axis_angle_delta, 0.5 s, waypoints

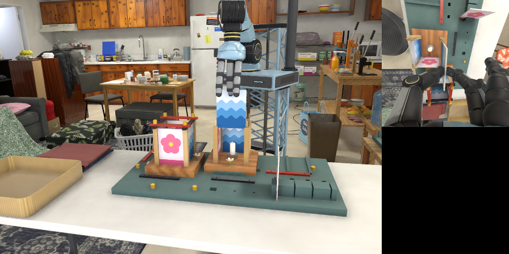R 667 315 344, 10 5 -99, 88 47 11, 0, tips 0 -12 174, 30 99 175, 0 7 177, -30 95 176. Base. Camera 1642 988 542, -71 -64 -27, -66 75 -3

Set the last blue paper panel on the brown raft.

position: -0.1 0.0 -8.2; thumb: 0.0 2.3 -1.2; index: 0.0 0.0 0.0; middle: 0.0 -3.5 -2.2; ring: 0.0 0.0 0.0
base: 0.0 0.0 0.0
